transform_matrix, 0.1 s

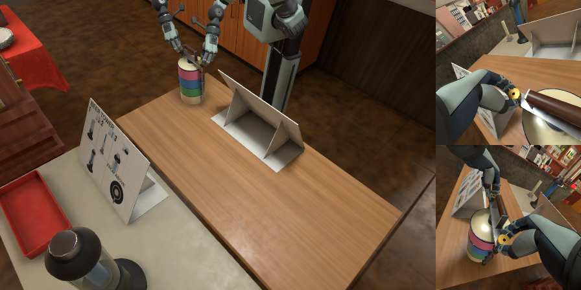R 524 -6 253, -34 15 -93, 40 92 0, 17, tips 13 23 104, 20 53 106, 5 53 106, -8 34 51. L 477 137 252, 37 -9 -93, -26 -97 -1, 16, tips 13 -24 104, 20 -53 105, 5 -51 105, -8 -34 52. Base. Camera 929 1106 979, -31 -55 -77, -89 46 2
right matrix: -0.851 0.401 -0.339 0.524 0.371 0.916 0.153 -0.006 0.372 0.005 -0.928 0.253; gripper: 0.017; thumb: 0.013 0.023 0.104; index: 0.020 0.053 0.106; middle: 0.005 0.053 0.106; ring: -0.008 0.034 0.051
left matrix: 0.894 -0.260 0.366 0.477 -0.244 -0.966 -0.090 0.137 0.376 -0.009 -0.926 0.252; gripper: 0.016; thumb: 0.013 -0.024 0.104; index: 0.020 -0.053 0.105; middle: 0.005 -0.051 0.105; ring: -0.008 -0.034 0.052
base: 0.000 0.000 0.000

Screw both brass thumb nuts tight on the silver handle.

right matrix: -0.658 0.708 -0.257 0.525 0.657 0.707 0.264 -0.007 0.368 0.005 -0.930 0.253; gripper: 0.002; thumb: 0.014 0.035 0.101; index: 0.020 0.047 0.104; middle: 0.005 0.047 0.104; ring: -0.008 0.034 0.050
left matrix: 0.742 -0.598 0.304 0.479 -0.556 -0.801 -0.222 0.138 0.376 -0.004 -0.927 0.252; gripper: 0.001; thumb: 0.014 -0.038 0.100; index: 0.019 -0.046 0.103; middle: 0.005 -0.046 0.102; ring: -0.008 -0.034 0.051
